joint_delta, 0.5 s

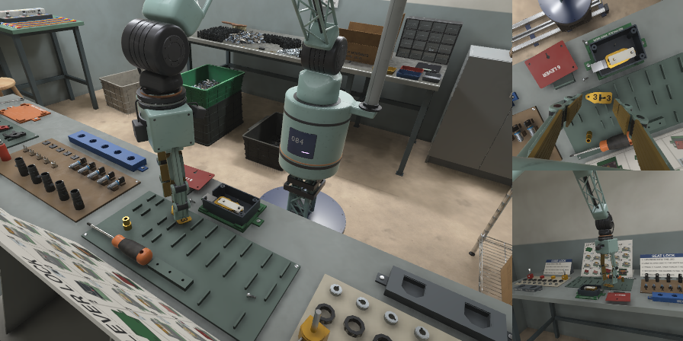R joints 2 41 96 0 44 -151, 844 -22 913, 0 0 -100, 50 87 0, 80. Torso joints 69. Base. Camera 1242 420 1386, -72 -41 -56, -52 85 5

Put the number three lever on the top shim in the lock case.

R500503503500494501500 B500500500
